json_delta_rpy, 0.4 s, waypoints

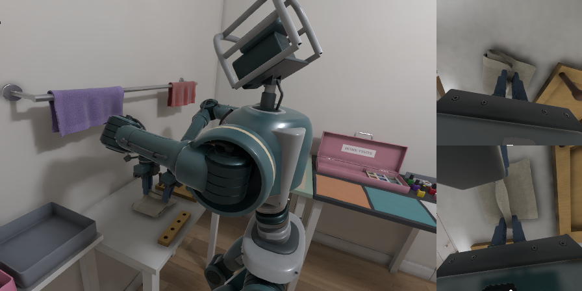R 365 -37 59, 21 14 -97, 0 -99 -14, 13. L 459 -38 60, -10 13 -99, 1 -99 -13, 12. Base. Camera -58 582 586, 32 -88 -36, -92 -38 10

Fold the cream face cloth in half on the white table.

{"right": {"position": {"x": 0.5, "y": -17.1, "z": -18.0}, "rotation": {"roll": 3.0, "pitch": 0.2, "yaw": 0.0}, "grip": 0.09}, "left": {"position": {"x": 0.5, "y": -17.1, "z": -20.0}, "rotation": {"roll": 2.8, "pitch": -0.2, "yaw": 0.0}, "grip": 0.09}, "base": {"forward": -0.2, "left": 0.0, "turn_left": 0.0}}
